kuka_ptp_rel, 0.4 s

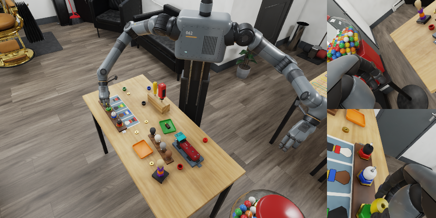R joints -46 58 11 87 115 -35 -73, 217 -589 74, 0 1 -100, 97 25 0, 22, tips 17 28 123, 25 66 124, 6 67 124, -14 42 56. L joints 1 62 6 95 86 -69 -40, 517 470 284, 0 0 -100, -77 64 0, 58, tips 17 -10 124, 27 -84 125, 6 -85 125, -13 -40 66. Torso joints 836. Base. Camera 1205 -6 1064, -71 -13 -69, -19 98 1

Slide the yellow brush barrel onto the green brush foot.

R: PTP_REL {A1 1.74, A2 -1.01, A3 -0.96, A4 -1.75, A5 -0.47, A6 -0.35, A7 -0.95}
R: GRIP(7.3)
L: GRIP(58.2)
